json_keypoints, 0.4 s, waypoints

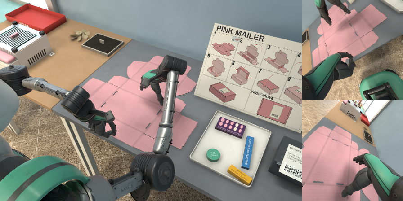R 611 -95 83, -1 -1 -100, 32 95 -1, 96, tips 15 -12 123, 21 106 124, 4 106 125, -13 107 122, -28 104 102. L 350 -48 65, -37 -3 -93, -93 -8 37, 0, tips 32 -78 94, 29 -110 121, 5 -40 64, -10 -37 58, -22 -38 54. Base. Camera 29 -494 783, 57 40 -72, 53 -85 -5
{"right": {"points": [612.8, -94.4, 203.1, 592.4, -150.1, 83.7, 630.0, -40.4, 82.5], "thumb": [14.9, -12.1, 123.1], "index": [21.1, 105.7, 124.2], "middle": [4.0, 106.4, 125.3], "ring": [-12.5, 106.7, 121.6], "little": [-28.2, 104.4, 102.2]}, "left": {"points": [394.3, -44.3, 176.1, 341.1, -49.0, 68.2, 359.6, -47.4, 60.8], "thumb": [32.4, -77.9, 94.2], "index": [28.7, -110.1, 121.1], "middle": [5.3, -40.0, 63.9], "ring": [-9.6, -37.3, 58.5], "little": [-22.2, -37.6, 54.3]}, "base": [0.0, 0.0, 0.000]}

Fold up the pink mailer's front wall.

{"right": {"points": [619.1, -82.6, 138.5, 602.3, -138.5, 18.7, 634.2, -27.0, 18.3], "thumb": [14.9, -12.0, 123.1], "index": [21.1, 105.6, 124.3], "middle": [3.9, 106.3, 125.3], "ring": [-12.6, 106.7, 121.6], "little": [-28.2, 104.3, 102.2]}, "left": {"points": [393.4, -46.0, 143.1, 338.4, -51.5, 36.1, 356.7, -49.7, 28.4], "thumb": [32.3, -77.9, 94.2], "ring": [-9.6, -37.3, 58.4], "little": [-21.3, -37.0, 54.7]}, "base": [0.0, 0.2, 0.000]}
